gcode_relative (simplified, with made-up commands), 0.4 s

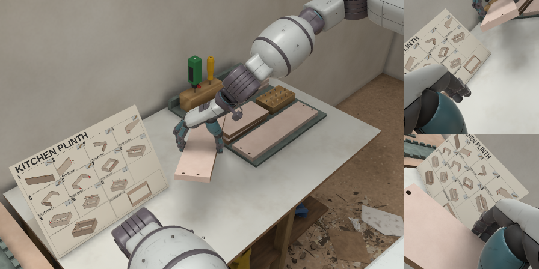R 727 34 192, -2 0 -100, 92 39 -2, 93, tips 21 0 154, 30 113 155, 6 114 155. L 641 422 168, 0 0 -100, -75 66 0, 119, tips 22 14 152, 30 -130 154, 6 -130 154. Base. Camera 189 902 1078, 40 -66 -63, -85 -52 0

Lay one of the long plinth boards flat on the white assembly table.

T1 G91 G1 X-4.0 Y45.0 Z-56.0 A0.6 B-0.2 C-15.9 S78.4
